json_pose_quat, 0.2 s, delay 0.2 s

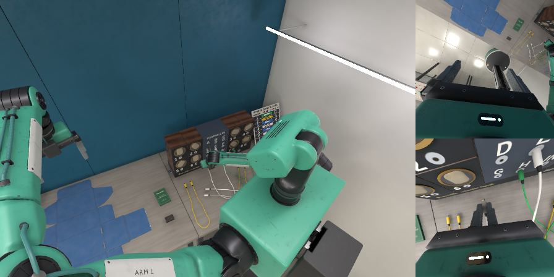R 630 -269 115, 46 -18 -87, -36 -93 0, 11. L 528 398 780, 0 0 -100, 0 -100 0, 110. Base. Camera -34 391 1283, 50 -50 -70, -70 -71 1
{"right": {"position": [0.630, -0.269, 0.115], "rotation": [0.047, 0.950, -0.175, 0.252], "gripper": 0.011}, "left": {"position": [0.528, 0.398, 0.780], "rotation": [0.001, 1.000, 0.000, -0.001], "gripper": 0.110}, "base": [0.000, 0.000, 0.000]}

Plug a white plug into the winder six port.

{"right": {"position": [0.640, -0.231, 0.099], "rotation": [0.038, 0.957, -0.146, 0.249], "gripper": 0.000}, "left": {"rotation": [0.000, 1.000, 0.000, -0.001]}}
